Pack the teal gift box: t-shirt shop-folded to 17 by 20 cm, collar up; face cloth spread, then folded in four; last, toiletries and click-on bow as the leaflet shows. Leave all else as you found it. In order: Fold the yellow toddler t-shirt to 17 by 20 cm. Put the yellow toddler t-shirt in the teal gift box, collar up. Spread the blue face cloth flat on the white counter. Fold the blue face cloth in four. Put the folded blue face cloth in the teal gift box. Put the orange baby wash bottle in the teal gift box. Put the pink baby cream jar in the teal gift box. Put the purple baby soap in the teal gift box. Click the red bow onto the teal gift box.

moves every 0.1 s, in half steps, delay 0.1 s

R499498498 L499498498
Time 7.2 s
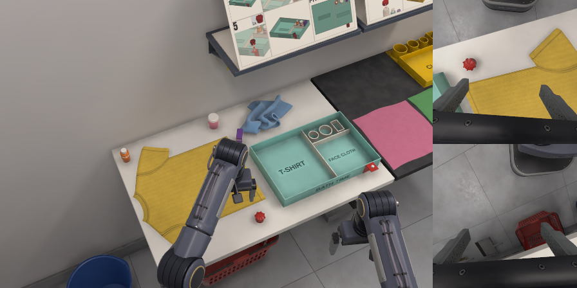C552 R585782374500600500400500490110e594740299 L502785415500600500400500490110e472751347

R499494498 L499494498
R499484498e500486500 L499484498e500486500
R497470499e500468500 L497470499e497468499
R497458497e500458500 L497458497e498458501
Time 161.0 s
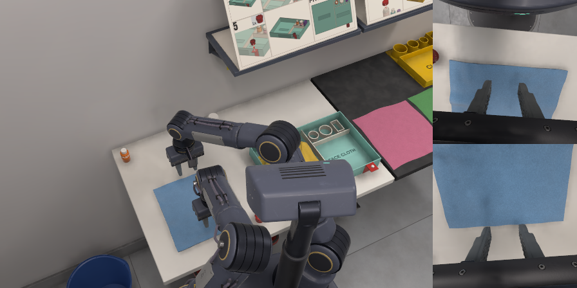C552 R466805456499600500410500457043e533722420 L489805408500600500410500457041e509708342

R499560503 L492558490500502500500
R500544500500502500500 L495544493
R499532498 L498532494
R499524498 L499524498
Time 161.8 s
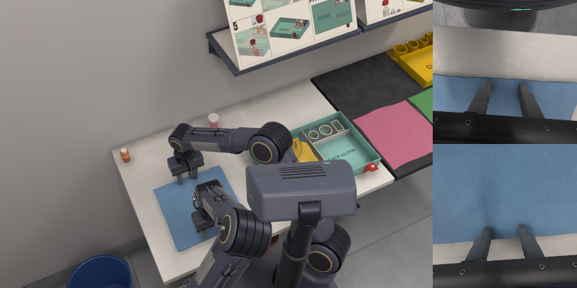C552 R466820456500600500409500459043e528727423 L488820406500600500409500458041e509710351

hold
hold
hold
R501504497500500500494 L501504497500500500496
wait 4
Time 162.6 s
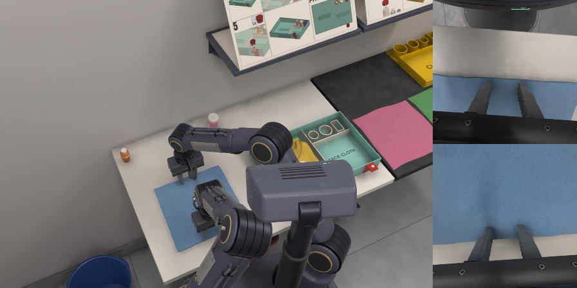C552 R466820456500600500409500459037e528727423 L488820406500600500409500458037e509710351

hold
R502504499500500500495 L501504497500500500495
hold
R501504497500500500496 L501504497500500500495
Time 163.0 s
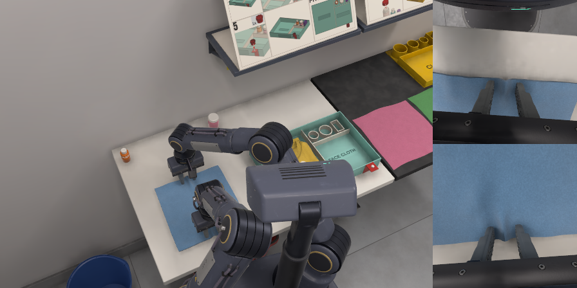C552 R466820456500600500409500459032e528727423 L488820406500600500409500458032e509710351

hold
R501504497500500500495 L501504497500500500496
hold
R501504497499500498495 L501504497500500500494
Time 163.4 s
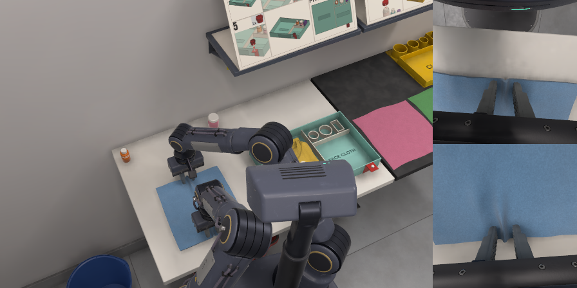C552 R466820456499600500409499459024e528727423 L488820406500600500409500459024e509710351

hold
R501504497500500500500
hold
R501504497500500500495 L501504497500500500496
hold
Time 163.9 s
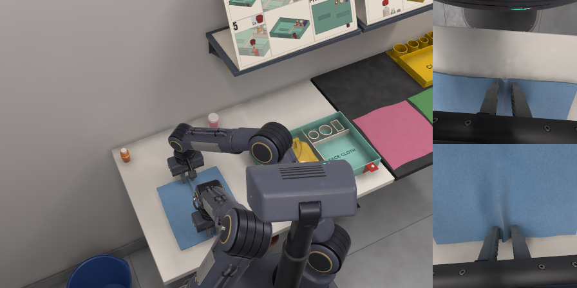C552 R466820456500600500409500459019e528727423 L488820406500600500409500459018e509710351

hold
hold
R501504497500500500493 L499504498499500498493
hold
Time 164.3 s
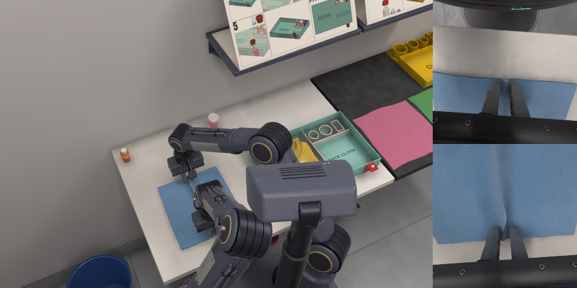C552 R466820456500600500409500459014e528727423 L488820406500600500409500459015e509710351

L501502497500500500497
hold
hold
R499502498
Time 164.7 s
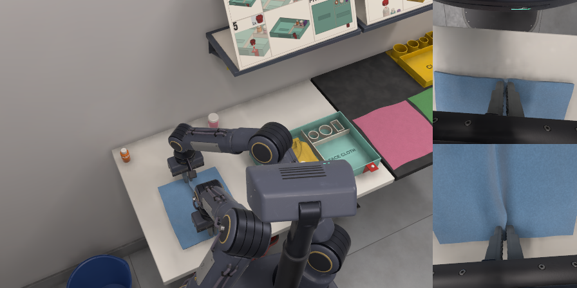C552 R466820456500600500409500459006e528727423 L488820406500600500409500459004e509710351

hold
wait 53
R500484500 L499484498
R498466501 L498466501e501498478
R496456501 L499456503
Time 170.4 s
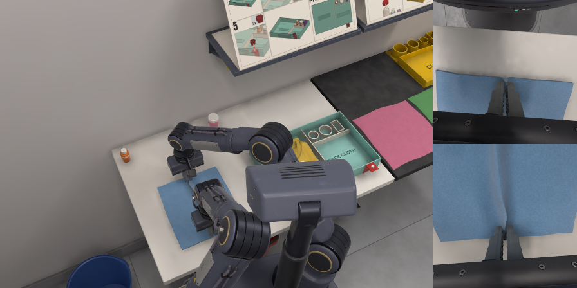C552 R466818457500600500409500459005e528727423 L488818406500600500409500459004e509710350

R496452501 L499454503
R493450503 L495452504
R491446503500498500500 L493448505500498500500
R489444504 L491444505
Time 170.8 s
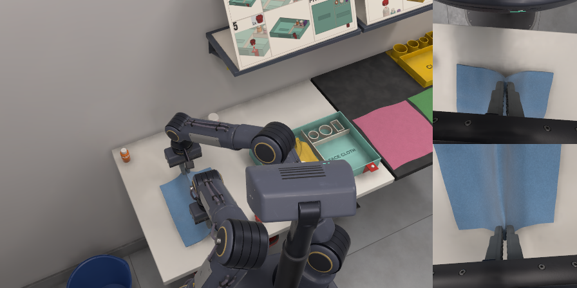C552 R464807457500600500409500459005e530725421 L487807407500600500409500459004e507708344

R485446506500498500500 L489446506
R483452506 L486452507500498500500e495496493
R482460504 L486460507e497498499
R480468503 L483468506e492496501
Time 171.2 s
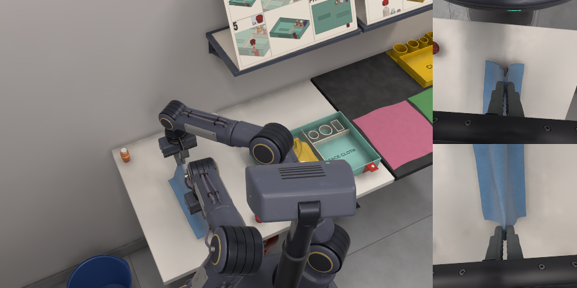C552 R461796459500600500409500458005e529725420 L484796409500600500410500457004e505707340

R477476502 L478476504e486496503
R471480502 L473480502
R468482499 L468482499
R465488498 L464488496
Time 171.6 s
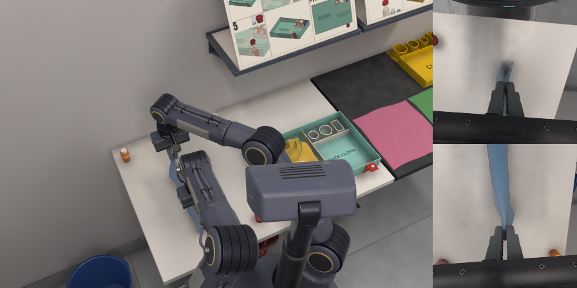C552 R455791460500600500409500457005e524728420 L479791410500600500410500457004e502706340

R465492498 L465492498
R478496498 L478496498
hold
hold
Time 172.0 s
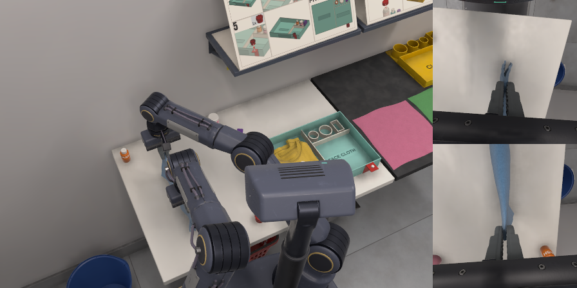C552 R449790459500600500409500458005e517734420 L472790410501600500410501457004e498705341

hold
hold
hold
L502498499
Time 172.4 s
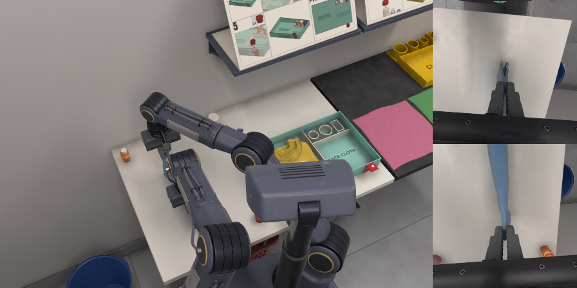C552 R449790459500600500409500458005e517734420 L472790410500600500410500457004e498705340

hold
L502500499
L502500499
hold
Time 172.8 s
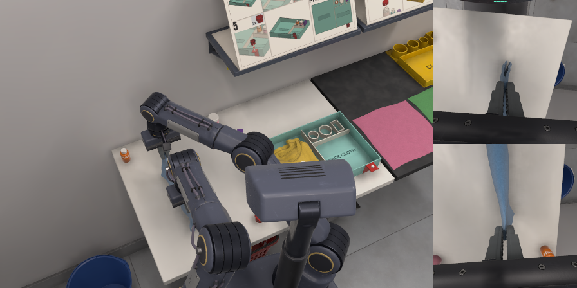C552 R449790459500600500409500458005e517734420 L473790410500600500410500457004e498705341

hold
hold
hold
hold
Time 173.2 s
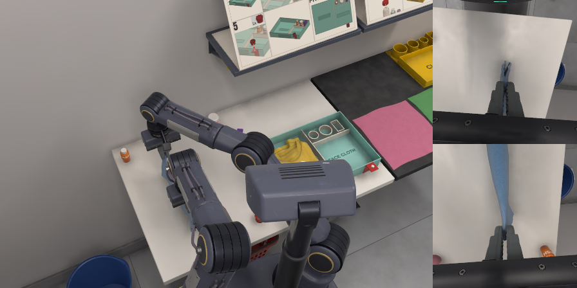C552 R449790459500600500409500458005e517734420 L473790410500600500410500457004e499705341

hold
hold
hold
hold
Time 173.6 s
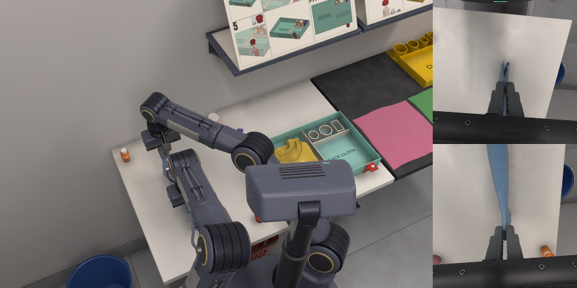C552 R449790459500600500409500458005e517734420 L473790410500600500410500457004e499705341

hold
hold
hold
hold
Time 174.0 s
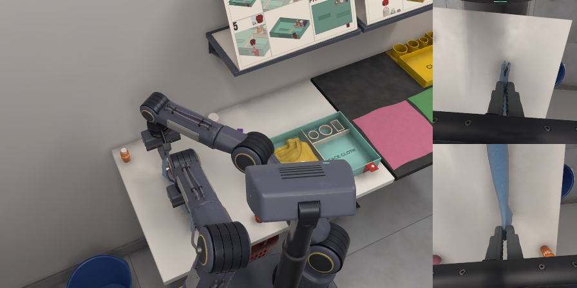C552 R449790459500600500409500458005e517734420 L473790410500600500410500457004e499705341

hold
R515512505 L515512505
R528526511 L528526511
R533524513499498503500 L532526512499500503500
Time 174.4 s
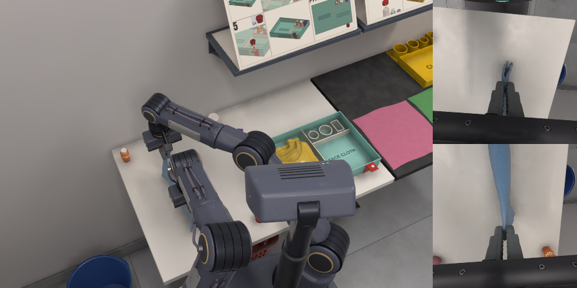C552 R451792460500600500409500458005e518733421 L474792411500600500410500457004e499705341

R530518512498498505500 L530518512498500505500
R533514513496500508500 L533514513498500507500
R537516514496500508500 L537518514498500507500
R551528522496500508500 L551530522496500508500
